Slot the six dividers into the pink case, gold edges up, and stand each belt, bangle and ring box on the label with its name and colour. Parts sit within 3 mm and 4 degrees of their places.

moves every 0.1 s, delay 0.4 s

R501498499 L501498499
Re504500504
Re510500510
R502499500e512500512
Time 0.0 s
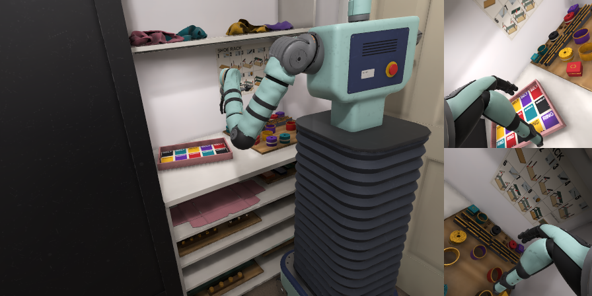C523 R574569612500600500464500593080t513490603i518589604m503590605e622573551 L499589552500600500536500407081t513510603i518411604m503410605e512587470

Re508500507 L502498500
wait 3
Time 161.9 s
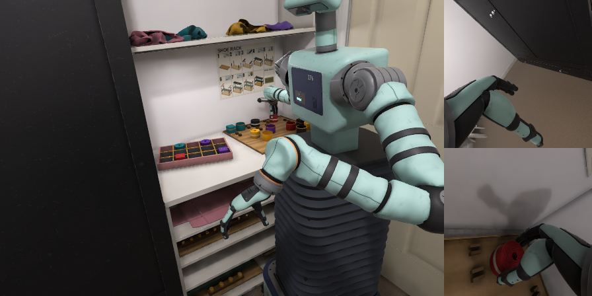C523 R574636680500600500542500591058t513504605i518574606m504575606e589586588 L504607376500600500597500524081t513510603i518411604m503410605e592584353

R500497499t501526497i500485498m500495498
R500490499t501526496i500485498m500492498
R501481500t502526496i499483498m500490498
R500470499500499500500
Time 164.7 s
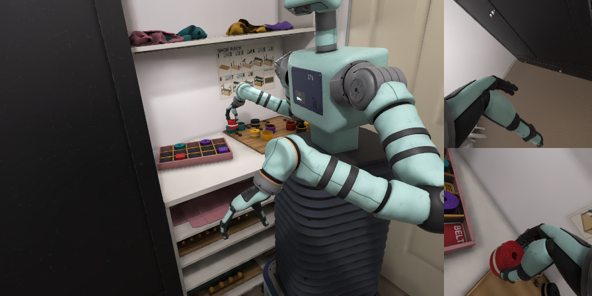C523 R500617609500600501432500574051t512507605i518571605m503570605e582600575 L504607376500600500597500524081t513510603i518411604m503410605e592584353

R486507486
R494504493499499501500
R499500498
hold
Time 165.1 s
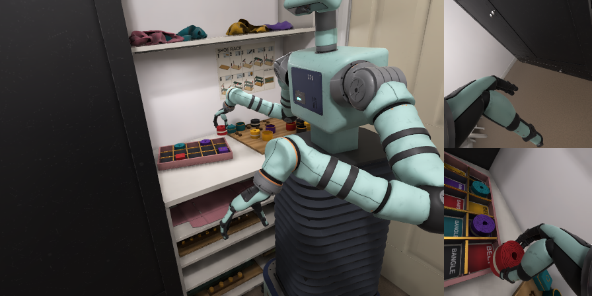C523 R485621595501600501419500559051t512507605i518571605m503570605e573603575 L504607376500600500597500524081t513510603i518411604m503410605e592584353

R501498500
hold
hold
R502498501
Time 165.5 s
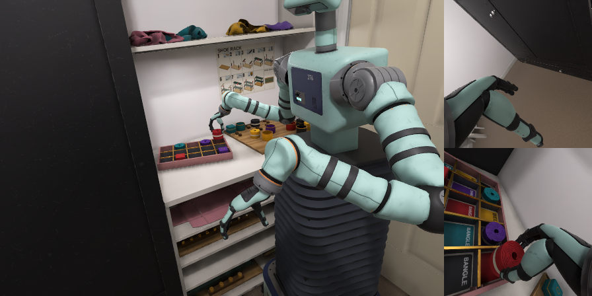C523 R483623592500600500418500558051t512507605i518571605m503570605e572603574 L504607376500600500597500524081t513510603i518411604m503410605e592584353

hold
hold
hold
R501507500
R501516500499500500500
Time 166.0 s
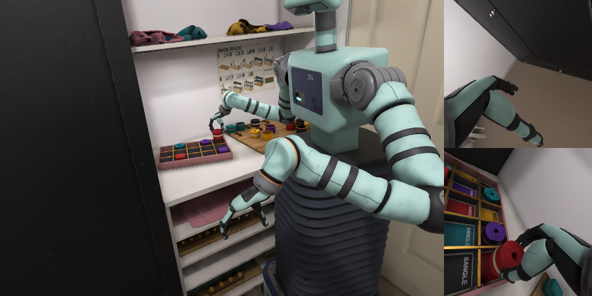C523 R483623592500600500418500558051t512507605i517571605m503570605e572603574 L504607376500600500597500524081t513510603i518411604m503410605e592584353

R502519500
R502518500
R501514500
R501509500
R501503500
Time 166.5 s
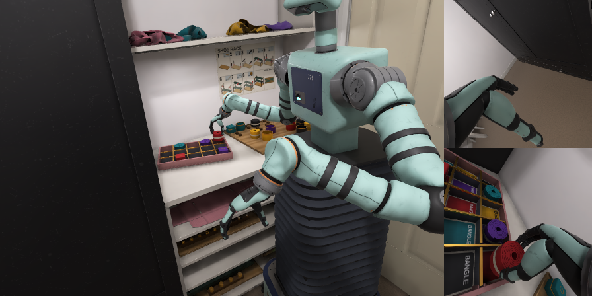C523 R483628592500600499418500558051t512507605i518571605m503570605e573604572 L504607376500600500597500524081t513510603i518411604m503410605e592584353

hold
hold
R501500500t502519498i499487499m501493500
Rt501507500i500496500m500498500
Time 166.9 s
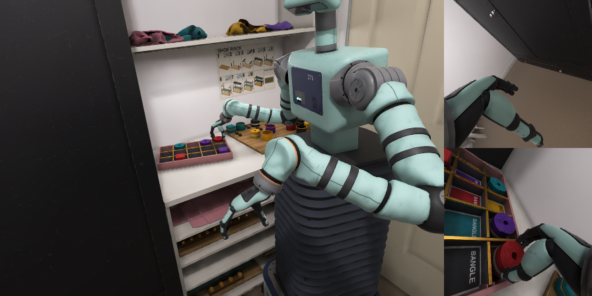C523 R483634592500600499418500558051t512507605i517571605m503570605e574605571 L504607376500600500597500524081t513510603i518411604m503410605e592584353

Rt500499500i500501500m500501500
Rt499499500i500501500
Rt499498500i500502500m500502500
R501497500t500498500i500502500m500502500
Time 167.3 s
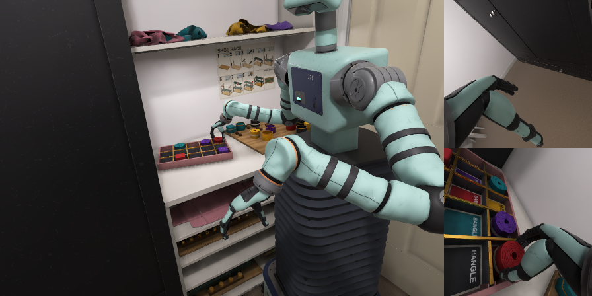C523 R483635592500600499418500558051t513507605i517571605m503571606e574605571 L504607376500600500597500524081t513510603i518411604m503410605e592584353

R501490501t500495500i500506500m500506500
R504482503500501501500t500493500i500508500m500509500
R517479510500507501500i500507500
R531480518500513500500
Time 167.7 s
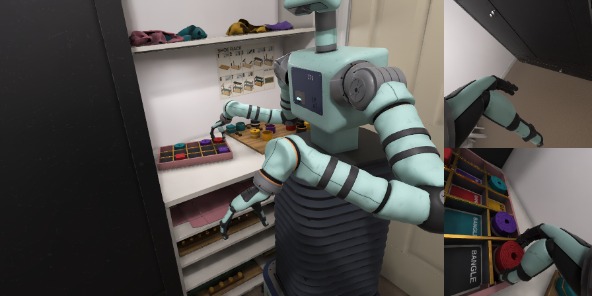C523 R483634592500600499418500558056t512504605i518573605m503573605e574605571 L504607376500600500597500524081t513510603i518411604m503410605e592584353

R539486523500516499500
R543493525500517499500
R545498526500518500500
R546499526501519500500
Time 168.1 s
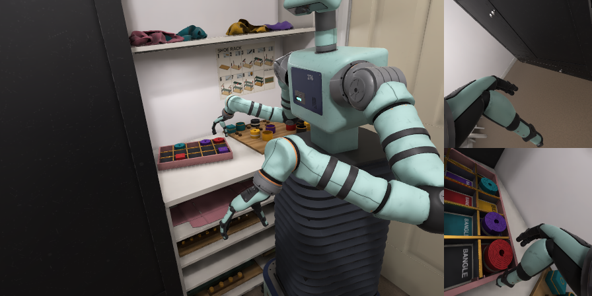C523 R490626597499600499425500566071t512497605i518581605m503581605e579604571 L504607376500600500597500524081t513510603i518411604m503410605e592584353

R546499525501519499500
R546499523500518499500
R546499521500518499500
R547499520500519500500e521495489
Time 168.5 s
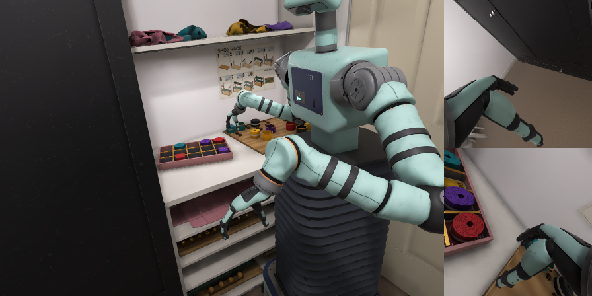C523 R509625608499600499446500584072t512497605i518582605m503581605e590603567 L504607376500600500597500524081t513510603i518411604m503410605e592584353

R547500519500519500500e526488494
R547500517501518499500e529482499
R548499516501518499500e531477500
R549499514500518499500e526482495
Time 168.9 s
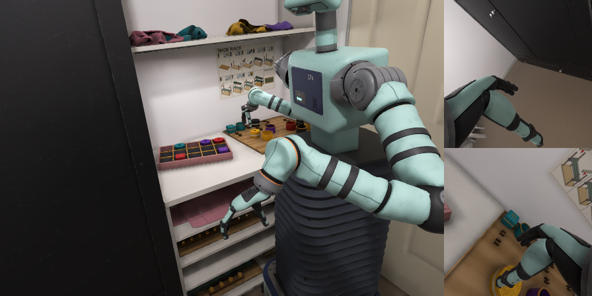C523 R530625618499600499472500596072t512497605i518582605m503581605e600601562 L504607376500600500597500524081t513510603i518411604m503410605e592584353

R550499512500518500500e519489487
R550499510500519500500e515493484
R551500510500518499500
R552502510500517499500
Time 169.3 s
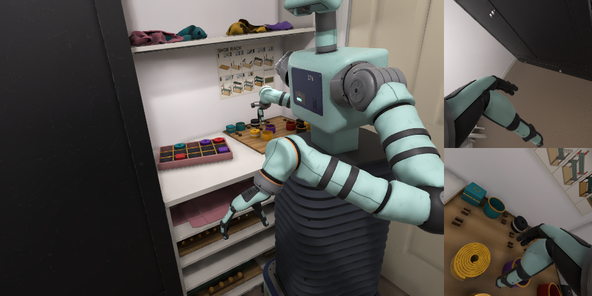C523 R552625625499600500500500600072t512497605i518582605m503581605e613592560 L504607376500600500597500524081t513510603i518411604m503410605e592584353

R550505510500516499500
R546507510500514499500
R536507509500509500500
R524507507500505500500
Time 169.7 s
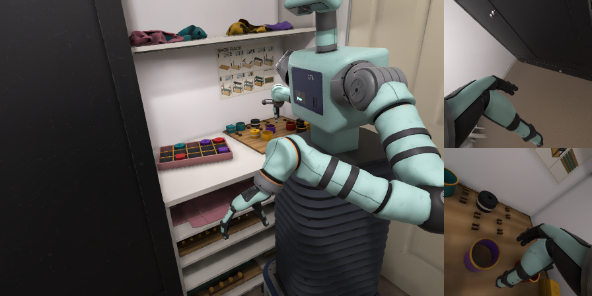C523 R575626630499600500527500596072t512497605i518582605m503581605e620589553 L504607376500600500597500524081t513510603i518411604m503410605e592584353

R511505503
hold
hold
hold
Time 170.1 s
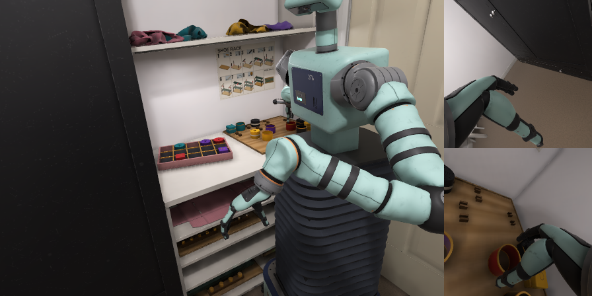C523 R591629634499600500542501591072t512497605i518582605m503581605e623587550 L505607376500600500597500524081t513510603i518411604m503410605e592584353

hold
hold
R498499501
hold
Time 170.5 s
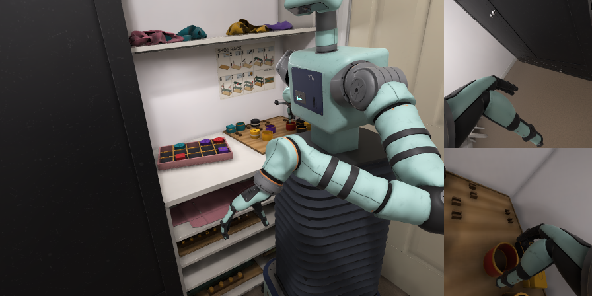C523 R592630634499600500542500591072t512497605i518582605m503581605e623587550 L504607376500600500597500524081t513510603i518411604m503410605e592584353

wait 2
R500506500
R500512501500500499500
R500511501
R500508501
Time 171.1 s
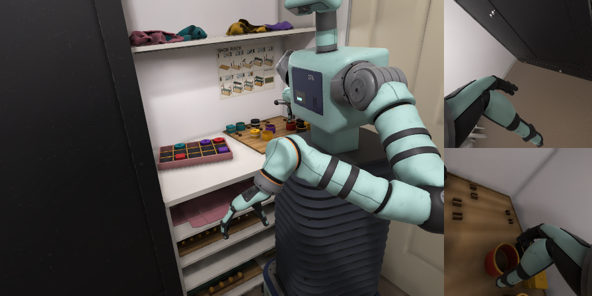C523 R591630635499600500542500591072t512497605i518582605m503581605e622587550 L504607376500600500597500524081t513510603i518411604m503410605e592584353

R500504500
R500501500
hold
hold
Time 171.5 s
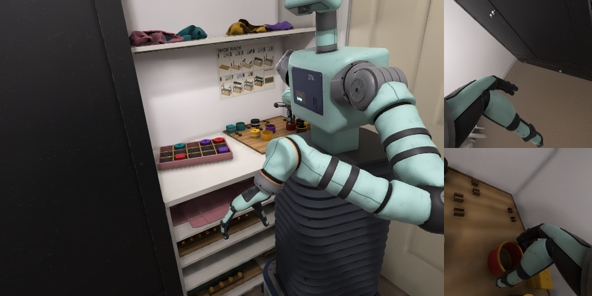C523 R591634635500600500542500591072t512497605i518582605m503581605e621589550 L504607376500600500597500524081t513510603i518411604m503410605e592584353

R499499501t500502500i500498500m500497500
Rt500507500i500492500m500492500
Rt500511500i500488500m500488500
Rt500510500i500489500m500489500
Rt500509500i500496500m500495500
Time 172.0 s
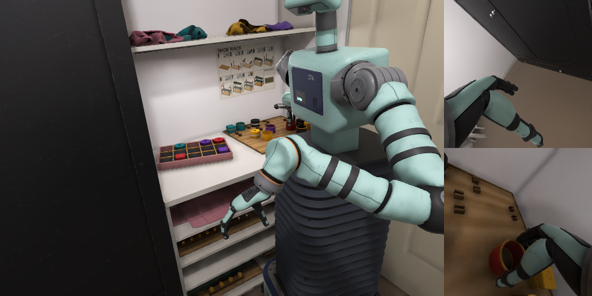C523 R591635635500600500542500591072t512497605i518582605m503581605e621589550 L505607376500600500597500524081t513510603i518411604m503410605e592584353

Rt500501500i500499500m500500499
Rt501508500i500496500m500498499
R500497500t501515499i500491499m501495499
R500490500t501516499i500490499
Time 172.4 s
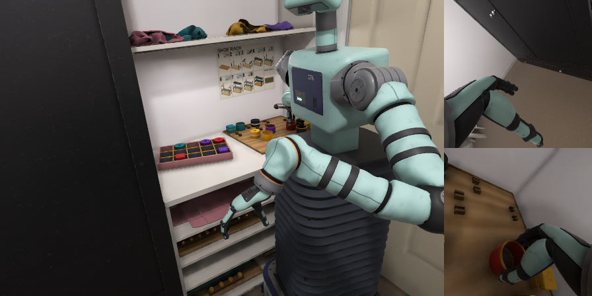C523 R591635635500600500542500591055t512504605i518572605m503571606e621589550 L504607376500600500597500524081t513510603i518411604m503410605e592584353

R500481500t500517498i500488499m500493499
R499470500
R495463500500499500500
R480467499500495500500
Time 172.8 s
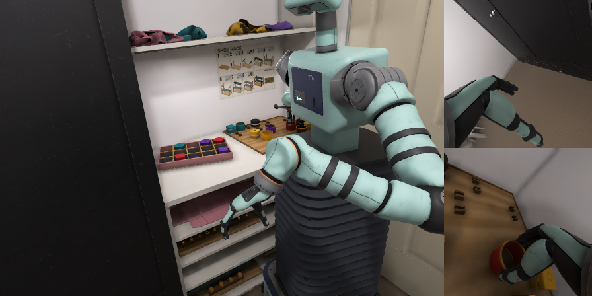C523 R591635635500600500542500591053t513506605i518572605m503572605e621589550 L504607376500600500597500524081t513510603i518411604m503410605e592584353

R463475498500490500500e497495519
R453485498500488500500
R450494497500488500500
R449497496500488500500
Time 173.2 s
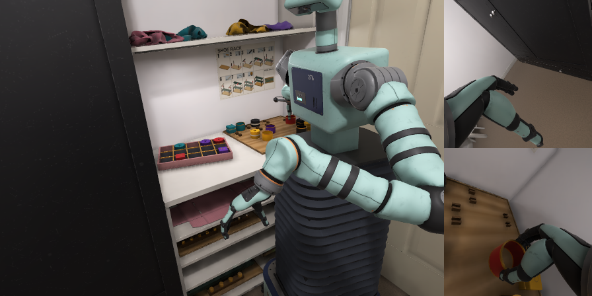C523 R589622635500600500540500592053t512506604i518571605m503571605e623585554 L505607376500600500597500524081t513510603i518411604m503410605e592584353

R449498495499487500500
R450499494499487501500
R450499493500487501500
R450499492500487501500
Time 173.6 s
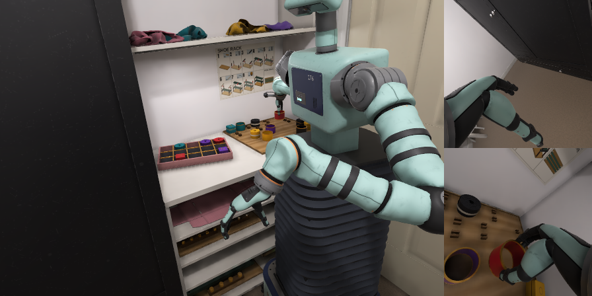C523 R568616633501600501523499597053t512506604i518571605m503571605e617587563 L504607376500600500597500524081t513510603i518411604m503410605e592584353

R450499490500486500500t502517499i499489499
R451498488500486500500
R451498486500487501500e474504516
R452498484500487501500
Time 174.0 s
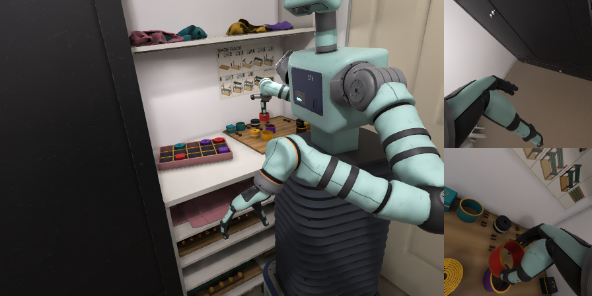C523 R545616630500600500503500600053t512506604i518571605m503571605e606591571 L504607376500600500597500524081t513510603i518411604m503410605e592584353

R454498483500486501500
R454498480500486501500
R455498478500486500500
R457498476499486500500
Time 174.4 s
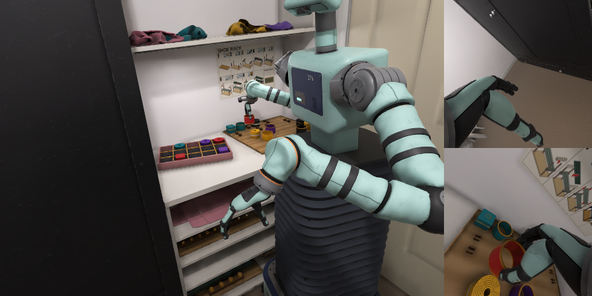C523 R523616624500600501483499598053t513505604i518571605m503571605e594593578 L504607376500600500597500524081t513510603i518411604m503410605e592584353

R458498472499487501500
R460498470500487501500e472502504
R462498468500487501500e473501504
R464498465499487501500t500517499
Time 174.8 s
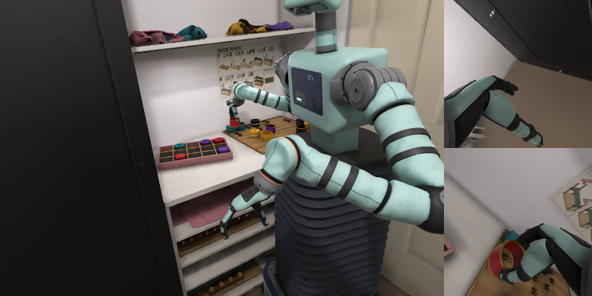C523 R502616615501600501462500592053t513505604i518571605m503571605e580595582 L504607376500600500597500524081t513510603i518411604m503410605e592584353

R466498463499487500500
R467498463500487500500
R466499463500487501500
R466500464499488501500
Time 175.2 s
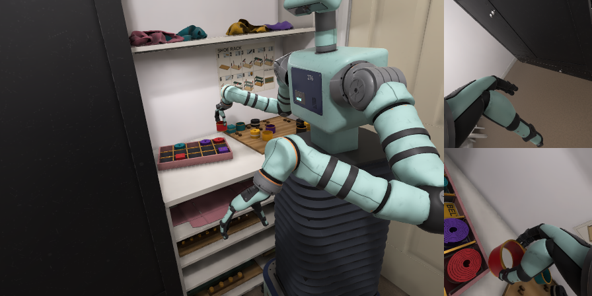C523 R484616601500600501444500583053t513505604i518571605m503571605e567597583 L504607376500600500597500524081t513510603i518411604m503410605e592584353

R466502465499488501500
R466505467499489501500
R468508470500491500500
R475509478500495500500
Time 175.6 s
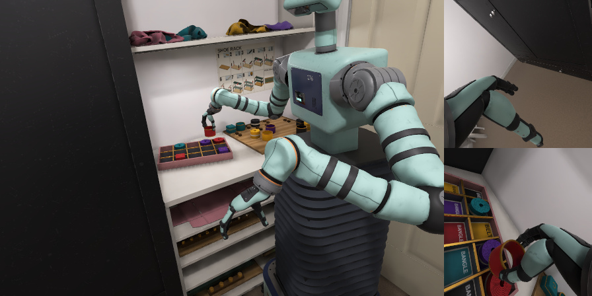C523 R469617584500600501429500570053t513505604i518571605m503571605e553598580 L504607376500600500597500524081t513510603i518411604m503410605e592584353

R484509488499498501500
R493505495499499501500
hold
hold
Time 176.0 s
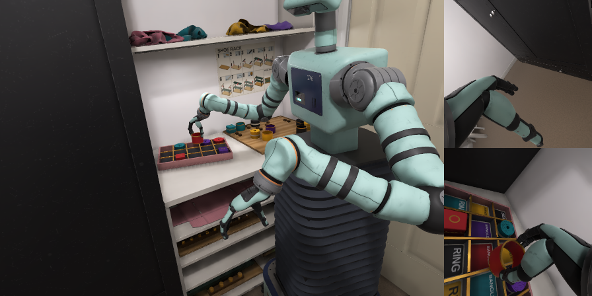C523 R454620570501600501419500559053t513505604i518571605m503571605e540599575 L504607376500600500597500524081t513510603i518411604m503410605e592584353

hold
hold
hold
R502498500
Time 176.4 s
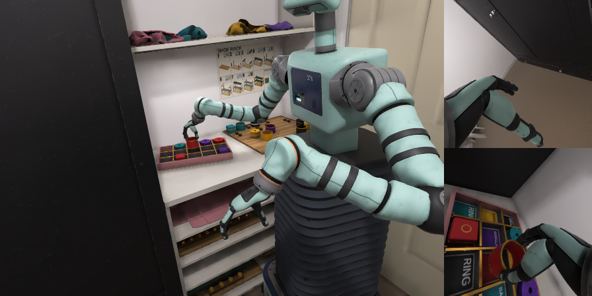C523 R451622568500600500418500558053t513505604i518571605m503571605e539599574 L504607376500600500597500524081t513510603i518411604m503410605e592584353

Rt499517499m501494500
R502498500
hold
hold
R501508500501500500500e501498502
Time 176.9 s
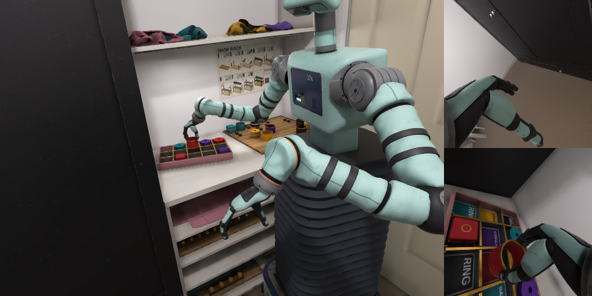C523 R451622568500600500418500558053t512505604i518571605m503571605e539599574 L504607376500600500597500524081t513510603i518411604m503410605e592584353

R501517500502500499500
R501520500
R500520500t502517499
R500515500
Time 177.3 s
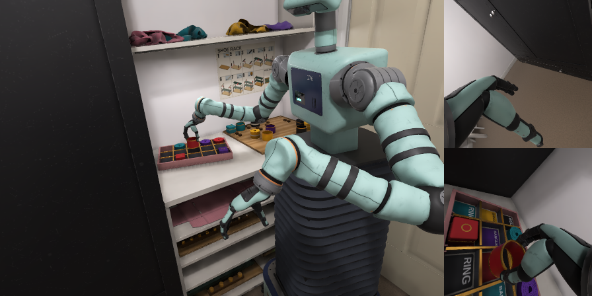C523 R451624568500600501418500558053t511505604i518571605m503571606e540599575 L504607376500600500597500524081t513510603i518411604m503410605e592584353

R501509500
R502504500
hold
hold
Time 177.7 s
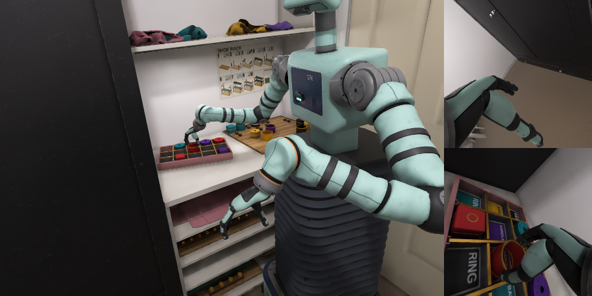C523 R451633568501600502418500558053t512505604i518571605m503571606e541600574 L504607376500600500597500524081t513510603i518411604m503410605e592584353

hold
R500499500t501509500i500495500m500497500
R500500500t499500500i500499500m500499500
Rt500499500i500501500m500501500
Rt500499500i500502500m500502500
Rt500499500i500503500m500503500
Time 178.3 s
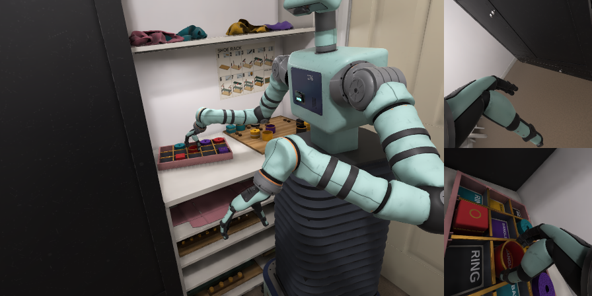C523 R451634568501600502418500558053t512505604i518571605m503571606e541600574 L504607376500600500597500524081t513510603i518411604m503410605e592584353

R501497500t500498500i500503500m500503500
R501489501t500493500i500508500m500508500
R504481503500501500500t501495500
R514478513500506500500i500505500
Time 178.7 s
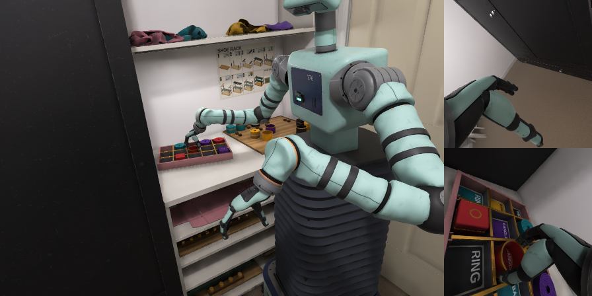C523 R451635568501600502418500558057t512503604i518573605m503573606e541600574 L504607376500600500597500524081t513510603i518411604m503410605e592584353

R525479525500512500500i500501500
R532485533500516500500e522502507
R536493537500518500500e526502506
R537497539500519500500e528503504
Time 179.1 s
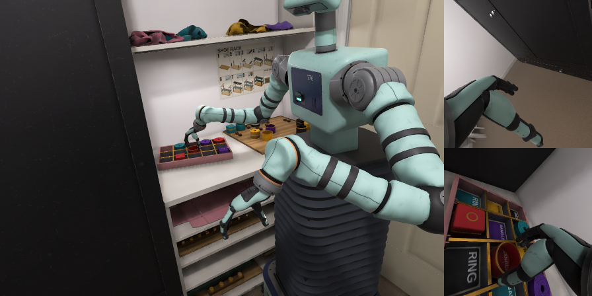C523 R452629569501600502420500559070t512498604i518580605m503580606e543600575 L504607376500600500597500524081t513510603i518411604m503410605e592584353

R538499539500519500500
R538500539500519500500
R537499539500519500500
R538499539501519499500e522499501
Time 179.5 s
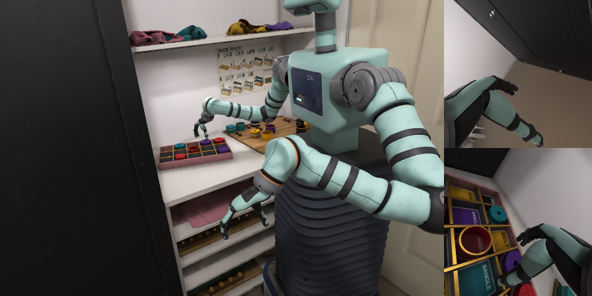C523 R466624584500600501436500577070t513498604i518581605m503581606e554601578 L504607376500600500597500524081t513510603i518411604m503410605e592584353

R538499539501519499500e521498502
R537499539500519500500e518498501
R538500539500519500500
R538500538501518500500
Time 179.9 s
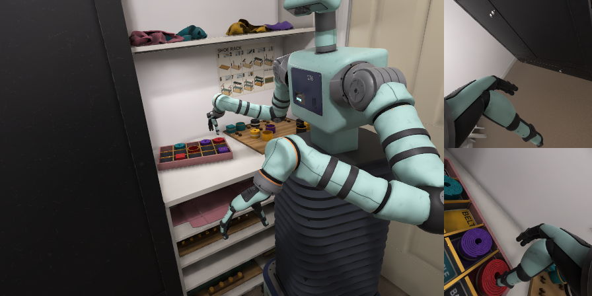C523 R483624601500600500461500592070t513498604i518581605m503581606e565601578 L504607376500600500597500524081t513510603i518411604m503410605e592584353

R537499538501518500500
R538499539500519500500e510495504
R538499538500519500500e509494506
R537499538501518499500e506494506
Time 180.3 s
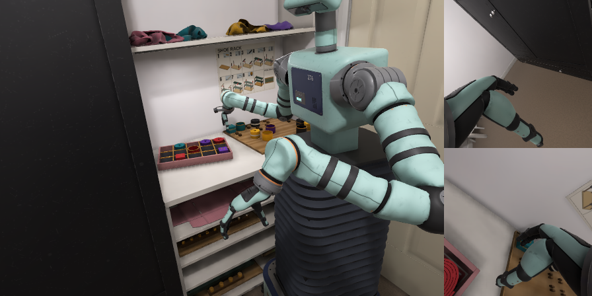C523 R499625619500600500489500599070t513498604i518581605m503581606e573600578 L504607376500600500597500524081t513510603i518411604m503410605e592584353

R537499539501518499500e504493507
R537500539501518500500e504491509
R537502538501518500500e503490510
R536504537501516500500e503488512
